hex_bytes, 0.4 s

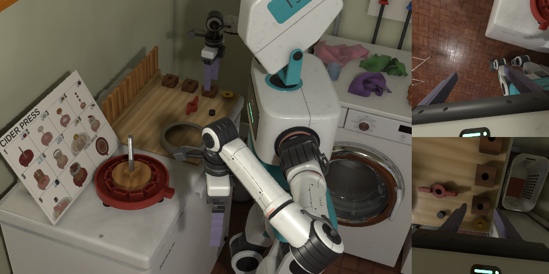R 75 1174 1844, 0 100 0, 35 0 94, 74. L 64 984 935, 0 100 0, -5 0 100, 128. Base. Camera 1243, 3 62 79, 100 -5 0

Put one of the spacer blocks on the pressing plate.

8007FF97C8008008006BF800800800800800800000800800800
